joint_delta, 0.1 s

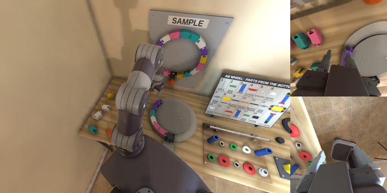R joints 55 12 23 134 1 11 8, 197 -383 835, 0 0 -100, -90 -43 0, 94. L joints 19 29 29 88 1 34 -19, 451 323 816, 1 0 -100, 0 -100 0, 47. Torso joints 629. Base. Head 40 54. Camera -2 46 1496, 45 38 -81, 64 -77 0

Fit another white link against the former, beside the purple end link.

L562443535574499446451500 B500500500 E499500
